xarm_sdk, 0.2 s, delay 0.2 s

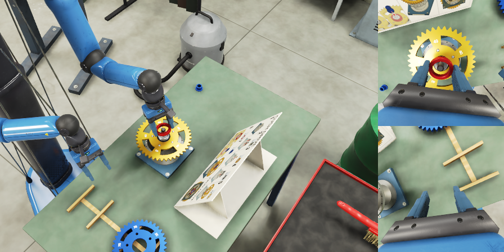R 414 -96 968, 42 -6 -91, -40 -91 -13, 60. L 545 133 1056, 20 -5 -98, -51 -86 -7, 55. Base. Camera 1013 -506 2179, -28 50 -82, 86 51 1
right.set_servo_cartesian([414.2, -96.1, 968.0, -171.9, -23.8, -27.0])
right.set_gripper_position(546)
left.set_servo_cartesian([545.2, 132.8, 1055.7, -176.2, -11.4, -31.4])
left.set_gripper_position(499)
base.move(0.0, 0.0, 0.0)

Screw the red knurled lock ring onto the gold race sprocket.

right.set_servo_cartesian([413.7, -95.9, 968.2, -171.9, -23.8, -27.0])
left.set_servo_cartesian([546.5, 133.2, 1034.0, -180.2, -0.2, -31.4])
left.set_gripper_position(409)
